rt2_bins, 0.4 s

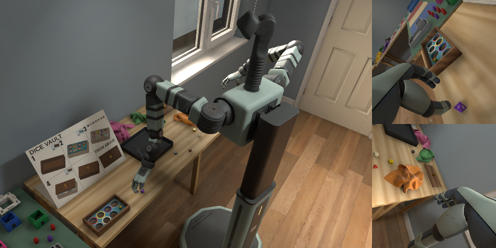R 438 -407 212, 0 2 -100, 73 68 2, 81, tips 13 -10 103, 18 89 104, 3 90 105, -11 90 102. L 253 436 64, 1 1 -100, 33 -94 0, 36, tips 13 -15 105, 20 -64 106, 5 -64 105, -8 -34 56. Base. Camera -529 970 1194, 55 -57 -62, -67 -73 8

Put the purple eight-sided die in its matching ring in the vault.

0 128 128 128 128 128 128 0 128 128 128 128 128 128 128 128 128 128 128 128 128 113 115 128 128 129 139 128 128 128 128 128 128 128 128 128 128 128 128 128 128 128
